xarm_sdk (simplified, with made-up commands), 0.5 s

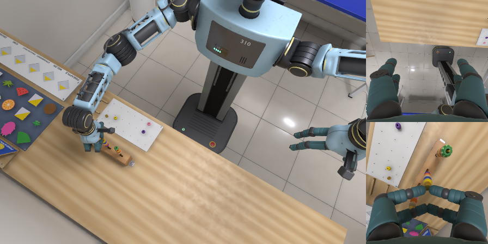R 601 -315 171, 0 0 -100, 88 47 0, 4, tips 19 -9 109, 19 11 110, -19 6 107, -19 -6 107. L 404 341 518, 0 0 -100, 0 -100 0, 112, tips 19 66 131, 19 -66 131, -19 -66 131, -19 66 131. Base. Camera 716 68 1078, -36 -12 -93, -47 88 6
right.set_servo_cartesian([601.3, -314.5, 171.0, 180.0, -0.1, 118.2])
right.set_gripper_position(27)
right.move_thumb(18.6, -9.0, 109.4)
right.move_index(18.6, 10.7, 109.6)
right.move_middle(-18.6, 5.6, 107.0)
right.move_ring(-18.6, -5.6, 106.9)
left.set_servo_cartesian([404.3, 341.3, 518.0, 179.9, 0.1, 0.1])
left.set_gripper_position(850)
left.move_thumb(18.6, 66.1, 131.0)
left.move_index(18.6, -66.1, 131.0)
left.move_middle(-18.6, -66.1, 131.0)
left.move_ring(-18.6, 66.1, 131.0)
base.move(0.0, 0.0, 0.0)

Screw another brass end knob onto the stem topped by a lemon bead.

right.set_servo_cartesian([579.3, -311.8, 170.3, 179.9, 0.0, 46.2])
right.set_gripper_position(0)
right.move_thumb(18.6, -1.0, 104.4)
right.move_index(18.6, -0.8, 101.1)
right.move_middle(-18.6, -1.4, 102.0)
right.move_ring(-18.6, 1.4, 101.9)
base.move(-0.1, 0.0, 0.0)
